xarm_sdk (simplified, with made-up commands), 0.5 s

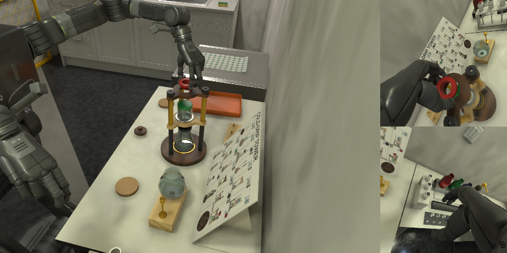R 400 -269 342, 0 0 -100, 94 -34 0, 69, tips 16 5 124, 21 90 125, 4 89 125, -10 40 66, -21 39 60. L 549 291 333, -3 -2 -100, -76 65 1, 49, tips 18 -14 125, 24 -80 126, 3 -78 124, -10 -40 66, -21 -39 60. Base. Camera 754 -564 803, -17 78 -61, 97 24 4
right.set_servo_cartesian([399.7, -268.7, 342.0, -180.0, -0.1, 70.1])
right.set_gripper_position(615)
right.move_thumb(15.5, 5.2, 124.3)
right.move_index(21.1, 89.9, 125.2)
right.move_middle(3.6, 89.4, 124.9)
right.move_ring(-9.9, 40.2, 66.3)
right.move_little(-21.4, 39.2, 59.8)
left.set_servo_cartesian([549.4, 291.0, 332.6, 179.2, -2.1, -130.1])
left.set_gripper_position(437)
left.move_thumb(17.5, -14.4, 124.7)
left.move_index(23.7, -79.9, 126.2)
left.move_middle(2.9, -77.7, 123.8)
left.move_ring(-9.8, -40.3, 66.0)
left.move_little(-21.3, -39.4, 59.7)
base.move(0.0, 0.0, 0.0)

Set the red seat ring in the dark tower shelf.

right.set_servo_cartesian([399.8, -268.6, 342.0, -180.0, -0.1, 70.1])
right.set_gripper_position(613)
right.move_thumb(15.4, 5.4, 124.3)
right.move_middle(3.6, 88.8, 125.7)
right.move_ring(-10.4, 39.9, 66.2)
right.move_little(-21.2, 39.2, 59.9)
left.set_servo_cartesian([547.4, 288.4, 331.1, 179.7, -2.6, -130.7])
left.set_gripper_position(307)
left.move_thumb(17.9, -21.2, 124.7)
left.move_index(23.7, -76.4, 125.9)
left.move_middle(3.9, -73.5, 122.7)
left.move_ring(-9.9, -40.3, 66.2)
left.move_little(-20.9, -39.6, 59.9)
base.move(-0.1, 0.0, 0.0)
